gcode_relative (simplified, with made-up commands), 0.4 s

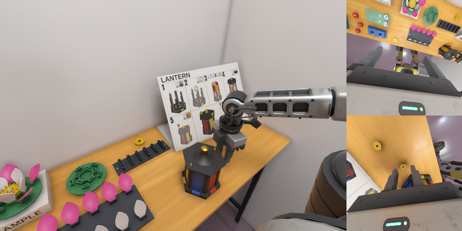R 309 -443 49, 0 0 -100, -95 31 0, 34. L 400 140 469, 0 0 -100, 0 -100 0, 110. Base. Camera 109 -56 482, 65 -52 -55, -63 -78 0

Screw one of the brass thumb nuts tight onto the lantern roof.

T1 G91 G1 X0.6 Y-0.1 Z-5.3 A0.0 B0.0 C-0.7 S33.8
